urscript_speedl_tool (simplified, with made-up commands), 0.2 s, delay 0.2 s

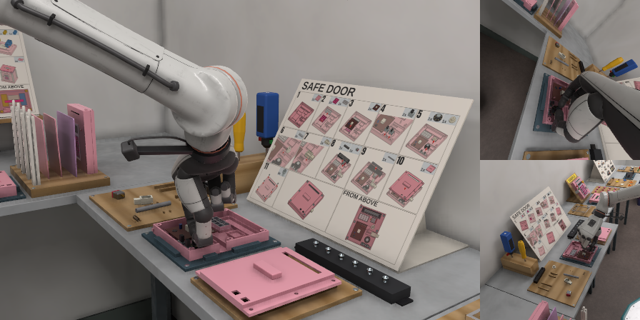R -66 347 804, 11 99 3, -25 0 97, 0, tips 24 52 155, 26 81 157, 9 62 96, -14 59 85, -31 57 77. Base. Camera 362, 0 25 97, 100 -1 0

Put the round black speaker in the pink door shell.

speedl(in_tool([-0.005, 0.003, 0.007, -0.01, 0.32, 0.04]), a=5)
rq_move(255)
set_thumb([0.000, 0.000, 0.000])
set_index([0.000, 0.000, 0.000])
set_middle([0.000, 0.000, 0.000])
set_ring([0.000, 0.000, 0.000])
set_little([0.000, 0.000, 0.000])
set_base([0.000, 0.000, 0.00])
